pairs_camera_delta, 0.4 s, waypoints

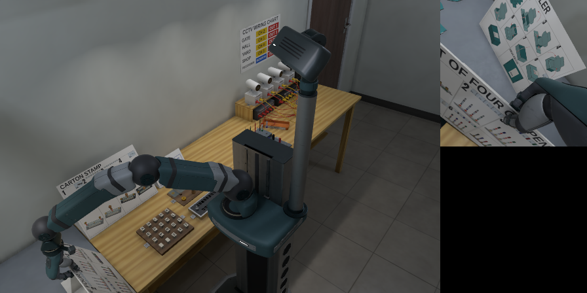R -513 439 1141, 39 43 82, -58 80 -15, 0, tips 15 40 124, 21 52 125, 4 54 125. Base. Camera 1243, -6 -80 -59

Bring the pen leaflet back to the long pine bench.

position x=-1 y=-5 z=-4 rotation rx=-0.2 ry=-0.5 rz=-0.2 thumb thumb_x=+4 thumb_y=+31 thumb_z=-15 index index_x=-1 index_y=-18 index_z=-9 middle middle_x=+1 middle_y=-10 middle_z=-6 | base forward=+0 left=+0 turn_left=-0.1
